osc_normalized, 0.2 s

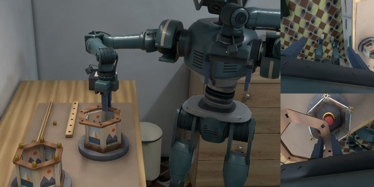R 363 -355 206, 0 0 -100, -100 -3 0, 21. L 486 113 439, 0 0 -100, 0 -100 0, 110. Base. Camera 1663 298 934, -84 -33 -42, -38 93 2

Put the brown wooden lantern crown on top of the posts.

[-0.253, -0.056, -0.002, -0.008, -0.008, -0.096, 0.76, 0.000, 0.000, 0.000, 0.000, 0.000, 0.000, -1.00, 0.000, 0.000, 0.000]
